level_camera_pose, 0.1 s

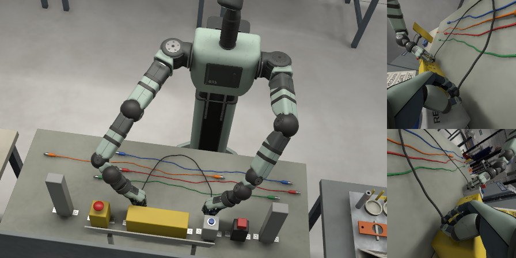R -106 1689 866, -1 97 -23, 100 0 -5, 9, tips 17 30 104, 21 52 106, 2 50 106, -9 36 46. L 192 1692 842, -4 97 -23, 98 1 -17, 8, tips 13 -29 104, 19 -50 105, 6 -50 105, -8 -34 50. Base. Camera 1740, 6 80 60, 100 -7 0
R473922467499597477600500495009t500500500i500500500m500500500r500500500 L548923460496597477598501483008t500500500i500500500m500500500r500500500 B500500500

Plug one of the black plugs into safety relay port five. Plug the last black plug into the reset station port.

R473922467498597477600501495000t504530484i497485495m502487494 L549923459496597477599500483000t503472486i498516493m498514493r500499498
